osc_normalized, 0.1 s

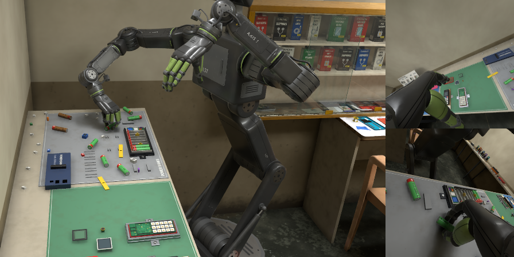R 399 -282 15, 1 -1 -100, -48 88 -1, 20, tips 15 28 124, 24 64 125, 6 62 126, -10 40 66, -22 39 60. L 446 311 412, 0 0 -100, -100 0 0, 96, tips 15 12 123, 21 -106 124, 4 -106 125, -13 -107 122, -28 -104 102. Base. Camera 1130 1315 840, -53 -73 -43, -83 56 7

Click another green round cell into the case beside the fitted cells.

[0.000, 0.000, 0.000, 0.000, 0.000, 0.000, 0.99, 0.000, 0.006, 0.000, 0.000, -0.007, 0.000, 0.000, -0.008, -0.006, 0.000, 0.000, 0.000, 0.000, 0.000, 0.000, 0.000, 0.000, 0.000, 0.000, 0.000, 0.000, -1.00, 0.000, 0.000, 0.000, 0.000, 0.000, 0.000, 0.000, 0.000, 0.000, 0.000, 0.000, 0.000, 0.000, 0.000, 0.000, 0.000, 0.000, 0.000]
